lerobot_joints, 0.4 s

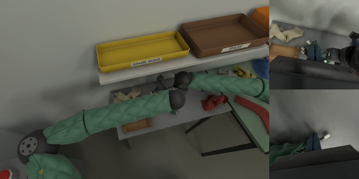R joints 88 38 -89 108 87 -90 69, 743 -96 14, 3 0 -100, 0 -100 0, 2. L joints 98 34 -91 121 57 -88 87, 746 21 140, 64 0 -76, 0 -100 0, 2. Torso joints 451. Base. Camera 417 211 748, 52 -9 -85, -21 -98 -3
{"right_j1.pos": 88.2, "right_j2.pos": 38.4, "right_j3.pos": -88.9, "right_j4.pos": 107.7, "right_j5.pos": 86.7, "right_j6.pos": -89.6, "right_j7.pos": 69.4, "right_grip.pos": 2, "left_j1.pos": 97.8, "left_j2.pos": 34.4, "left_j3.pos": -90.9, "left_j4.pos": 120.8, "left_j5.pos": 56.6, "left_j6.pos": -87.5, "left_j7.pos": 87.3, "left_grip.pos": 2, "t1.pos": 450.6, "forward.pos": 0.0, "left.pos": 0.0, "turn_left.pos": 0.0}

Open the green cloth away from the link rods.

{"right_j1.pos": 88.8, "right_j2.pos": 39.0, "right_j3.pos": -89.3, "right_j4.pos": 108.8, "right_j5.pos": 81.0, "right_j6.pos": -87.3, "right_j7.pos": 70.0, "right_grip.pos": 0, "left_j1.pos": 96.1, "left_j2.pos": 34.3, "left_j3.pos": -92.0, "left_j4.pos": 120.2, "left_j5.pos": 54.4, "left_j6.pos": -86.5, "left_j7.pos": 87.6, "left_grip.pos": 0, "t1.pos": 456.9, "forward.pos": -0.1, "left.pos": 0.0, "turn_left.pos": 0.0}
